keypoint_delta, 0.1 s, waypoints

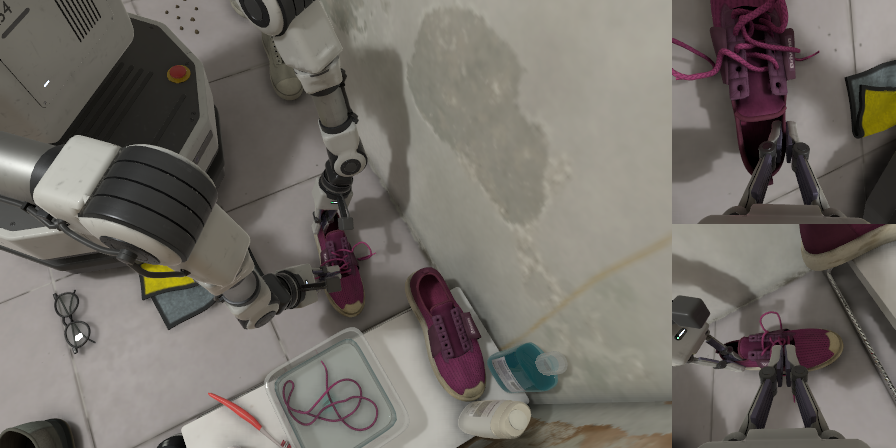R 36 822 252, 61 66 43, 24 36 -90, 2. L 11 884 382, -21 93 -29, -95 -27 -16, 4. Camera 947, 5 91 40, 100 -5 0

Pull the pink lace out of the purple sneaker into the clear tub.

R501500500500502496498499504 L498500502508501497500498495
